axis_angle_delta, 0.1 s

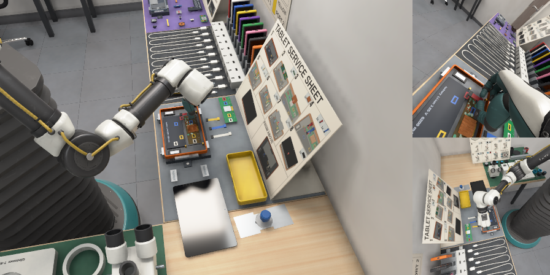R 446 -330 798, 0 -1 -100, 63 77 0, 2, tips 17 34 107, 18 57 108, 6 45 63, -10 42 56, -22 42 51. Base. Camera -60 -851 1541, 48 43 -77, 65 -76 -2

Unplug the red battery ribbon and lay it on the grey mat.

position: -0.1 0.0 0.3; rotation: 0.74 0.40 -0.54 0.1; gripper: 0.0; thumb: 0.1 0.9 -0.4; index: 0.1 -0.7 -0.4; middle: 0.0 0.0 0.0; ring: -0.1 0.1 -0.1; little: 0.0 0.0 0.0
base: 0.0 0.0 0.0
